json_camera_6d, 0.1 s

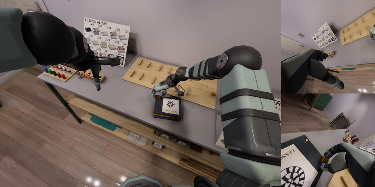R 105 17 739, -1 64 77, -99 -10 7, 22, tips 12 22 104, 20 56 105, 5 56 105, -9 34 55. L -148 -57 440, 0 63 77, 21 76 -62, 81, tips 13 10 103, 18 -89 104, 3 -89 105, -11 -90 102. Base. Camera 1457, 0 -63 -77
{"right": {"position": [0.105, 0.017, 0.739], "rotation": [-0.123, 0.761, -0.637, -0.992, -0.102, 0.070], "gripper": 0.022, "thumb": [0.012, 0.022, 0.104], "index": [0.020, 0.056, 0.105], "middle": [0.005, 0.056, 0.105], "ring": [-0.009, 0.034, 0.055]}, "left": {"position": [-0.148, -0.057, 0.440], "rotation": [0.978, -0.161, 0.133, 0.209, 0.756, -0.620], "gripper": 0.081, "thumb": [0.013, 0.010, 0.103], "index": [0.018, -0.089, 0.104], "middle": [0.003, -0.089, 0.105], "ring": [-0.011, -0.090, 0.102]}, "base": [0.000, 0.000, 0.000]}

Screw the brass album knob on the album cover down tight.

{"right": {"position": [0.104, 0.017, 0.739], "rotation": [-0.183, 0.753, -0.632, -0.983, -0.149, 0.108], "gripper": 0.004, "thumb": [0.014, 0.040, 0.098], "index": [0.019, 0.048, 0.103], "middle": [0.005, 0.049, 0.102], "ring": [-0.009, 0.034, 0.052]}, "left": {"position": [-0.149, -0.057, 0.440], "rotation": [0.978, -0.161, 0.133, 0.209, 0.756, -0.620], "gripper": 0.081, "thumb": [0.013, 0.010, 0.103], "index": [0.018, -0.089, 0.104], "middle": [0.003, -0.089, 0.105], "ring": [-0.011, -0.090, 0.102]}, "base": [0.000, 0.000, 0.000]}
